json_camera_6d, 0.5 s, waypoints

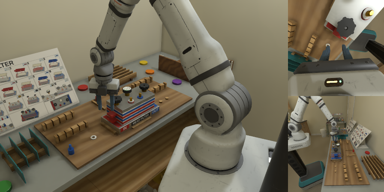R -155 44 1027, -1 87 50, 99 6 -9, 40. Base. Camera 703, 1 -86 -50
{"arm": {"position": [-0.155, 0.044, 1.027], "rotation": [0.105, -0.498, 0.861, 0.994, 0.059, -0.088], "gripper": 0.040}, "base": [0.000, 0.000, 0.000]}

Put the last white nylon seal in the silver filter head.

{"arm": {"position": [-0.215, 0.135, 1.039], "rotation": [-0.343, -0.473, 0.812, 0.939, -0.162, 0.302], "gripper": 0.040}, "base": [0.000, 0.000, 0.000]}
